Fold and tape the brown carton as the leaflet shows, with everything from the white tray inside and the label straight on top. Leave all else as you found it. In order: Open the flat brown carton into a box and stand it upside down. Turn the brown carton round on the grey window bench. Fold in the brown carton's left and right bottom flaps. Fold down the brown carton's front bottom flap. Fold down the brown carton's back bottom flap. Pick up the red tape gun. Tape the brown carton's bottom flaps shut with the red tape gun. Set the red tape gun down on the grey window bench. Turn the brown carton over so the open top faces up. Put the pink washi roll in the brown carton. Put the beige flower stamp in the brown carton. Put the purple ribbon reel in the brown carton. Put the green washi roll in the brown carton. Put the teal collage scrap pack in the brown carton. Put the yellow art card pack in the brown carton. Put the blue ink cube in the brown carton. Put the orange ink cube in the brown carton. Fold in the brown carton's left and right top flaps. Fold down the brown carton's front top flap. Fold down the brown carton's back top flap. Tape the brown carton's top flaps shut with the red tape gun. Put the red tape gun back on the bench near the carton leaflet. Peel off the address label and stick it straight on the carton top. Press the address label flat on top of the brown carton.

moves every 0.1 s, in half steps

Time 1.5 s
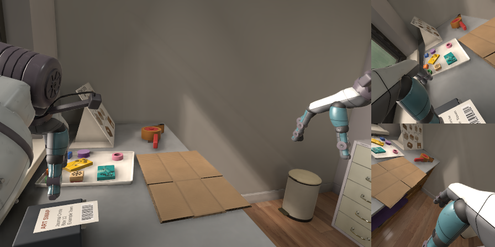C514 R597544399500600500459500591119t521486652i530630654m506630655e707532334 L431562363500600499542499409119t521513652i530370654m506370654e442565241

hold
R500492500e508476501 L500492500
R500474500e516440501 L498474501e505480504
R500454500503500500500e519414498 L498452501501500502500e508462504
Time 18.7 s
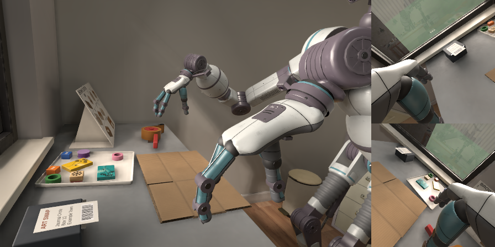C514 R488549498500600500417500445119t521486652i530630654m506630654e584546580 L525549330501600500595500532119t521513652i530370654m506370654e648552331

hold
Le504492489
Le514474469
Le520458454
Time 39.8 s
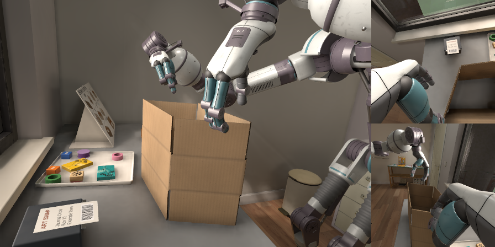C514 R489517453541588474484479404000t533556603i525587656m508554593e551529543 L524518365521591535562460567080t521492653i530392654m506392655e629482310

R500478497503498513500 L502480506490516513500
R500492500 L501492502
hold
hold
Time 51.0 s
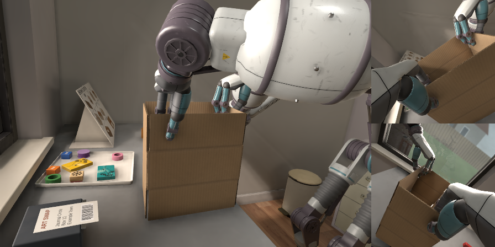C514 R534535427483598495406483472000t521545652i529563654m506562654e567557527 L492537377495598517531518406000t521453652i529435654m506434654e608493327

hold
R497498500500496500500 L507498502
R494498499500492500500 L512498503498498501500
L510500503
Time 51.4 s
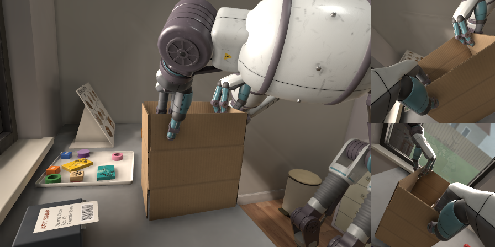C514 R533535427484598494406483470000t521545652i529563654m506562654e567557527 L493537378494598516531517407000t521453652i529435654m506434654e610493325

hold
hold
hold
Rt501511497i500494498m500497499 Lt502489497i500505498m500505498
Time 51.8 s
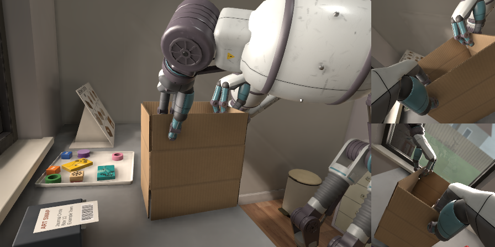C514 R533535426484598494407483469000t521544652i529563654m506563654e567557528 L493537378494599516531517407000t521453652i529435654m506434654e610493325

R502500499t500499500i500499500m500499500 Lt501500500i500501500m500501500
Ri500501500m500501500 Lt500501500i500499500m500499500
hold
Rt500500499i500501500m500501500 Lt500500499i500499499m500499499
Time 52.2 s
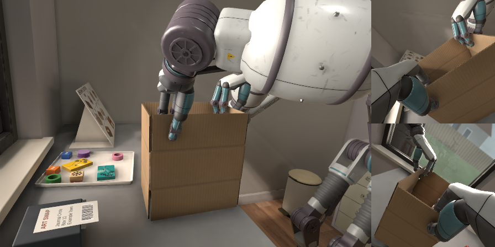C514 R533535426484598494407483469002t521542652i529564654m505564654e567557528 L493537378494598516531517407002t521455653i529433654m506433655e610493325

Ri500501500m500502500 Li500499500m500499500
Rt500496500i500506500m500505500 Lt500504500i500494500m500495500
Rt500491501i500513501m500512500 Lt500509501i500490501m500489500
Rt501486501i501515501m500513500 Lt501514500i500488500m500487499
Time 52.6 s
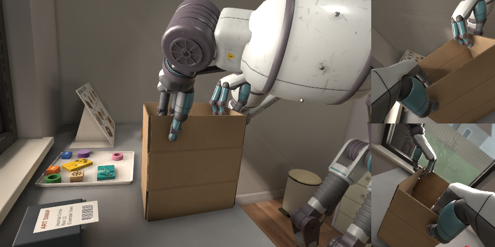C514 R533535426484598494407483469008t521539652i529568654m505567654e567557528 L493537378494598516531517407008t521458653i529429654m505430655e610493325

Rt500487501i501514500m500514500 Lt501513500i501488500m500487500
Rt500489500i501512499m500514500 Lt500511500i501489500m500489500
Rt500491500i500512500m500514500 Lt500505500
Rt500490500i500512500m500513500 Lt500501500
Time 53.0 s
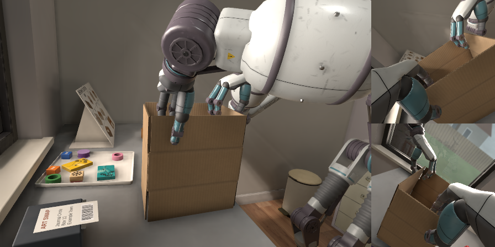C514 R533535426484598494407483469044t521523653i530588654m505588654e567557528 L493537378494598516531517407040t521473653i530413654m505413654e610493325

Rt500491500i500510500m500510500
Rt500495500
Rt500499500
Rt500501500
Rt500502500
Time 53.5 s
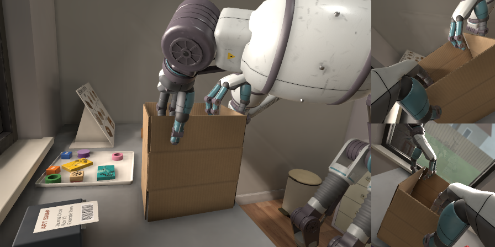C514 R533535426484598494407483469061t521517653i530598654m505598654e567557528 L493537378494598516531517407040t522472653i530412654m505412654e610493325

Rt500502500
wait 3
L500486500
L500462500
L500442500499500498500e496466498
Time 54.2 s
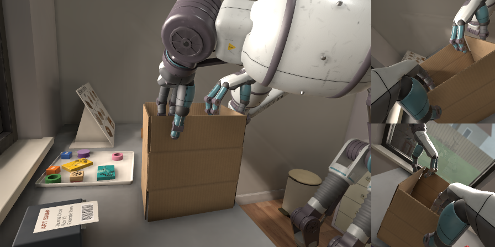C514 R533535426484598494407483469060t521517653i530598654m505598654e567557528 L493534378494598516531517407040t522472653i530412654m505412654e610492325

L499440498e494460499
L495446496495498496500
L491454495488494494500
L487464493483492491500
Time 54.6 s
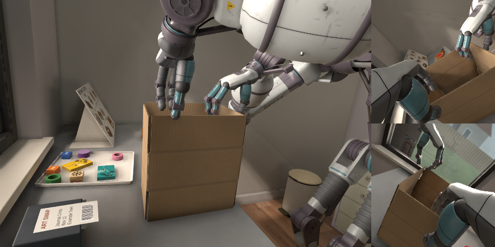C514 R533535426484598494407483469060t521517653i530598654m505598654e567557528 L492521376497599510534511407040t522472653i530412654m505412654e608484326

L483472491479490489500
L479478489473490488500
L476480485470488488500
L476482485470488488500
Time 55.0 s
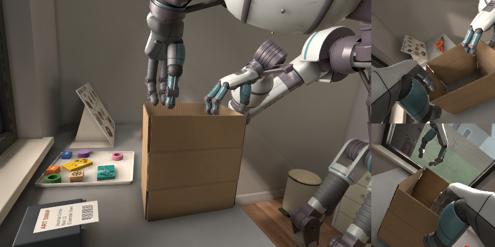C514 R533535426484598494407483469060t521517653i530598654m505598654e567557528 L488516373507599492542490410040t522472653i530412654m505412654e601474332

L476484485469488486500
L476484485469488486500e460450553
L476484485469488486500e461452558
L475486484469486486500e459460564
